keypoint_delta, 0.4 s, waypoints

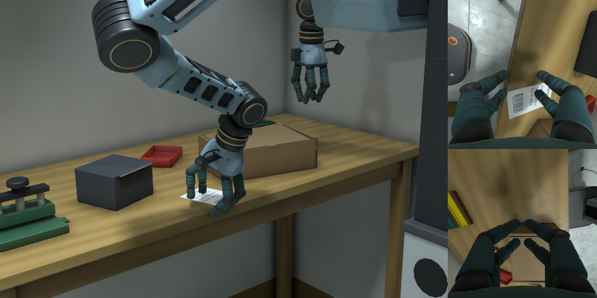R 206 323 1553, -1 100 3, 41 3 -91, 5, tips 19 -10 131, 19 11 131, -19 10 131, -19 -11 131. L -39 453 1192, -32 92 23, -75 -40 53, 44, tips 18 31 131, 19 -29 131, -19 -34 131, -19 29 131. Base. Camera 1274, -1 28 96, 100 2 0

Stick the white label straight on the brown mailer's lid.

R499501501502500496498500504t500500500i500500500m500500499r500500500 L497498503493496503500501500i500500500m500529492r500500500 B500500500
